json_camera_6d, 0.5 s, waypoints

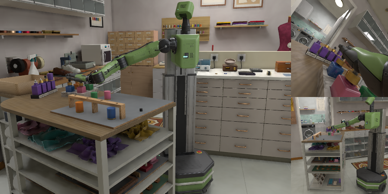R -472 -62 1648, -54 67 51, -64 -72 28, 29, tips 55 104 74, 27 143 97, 4 153 102, -17 145 97. Base. Camera 1260, -2 -97 -24
{"arm": {"position": [-0.472, -0.062, 1.648], "rotation": [-0.549, 0.175, -0.818, -0.639, -0.718, 0.276], "gripper": 0.029, "thumb": [0.055, 0.104, 0.074], "index": [0.027, 0.143, 0.097], "middle": [0.004, 0.153, 0.102], "ring": [-0.017, 0.145, 0.097]}, "base": [0.000, 0.000, 0.000]}

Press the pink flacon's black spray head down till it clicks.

{"arm": {"position": [-0.471, -0.057, 1.649], "rotation": [-0.539, 0.184, -0.822, -0.650, -0.711, 0.267], "gripper": 0.029, "thumb": [0.055, 0.104, 0.075], "index": [0.027, 0.143, 0.096], "middle": [0.004, 0.153, 0.102], "ring": [-0.018, 0.144, 0.097]}, "base": [0.000, 0.000, 0.000]}
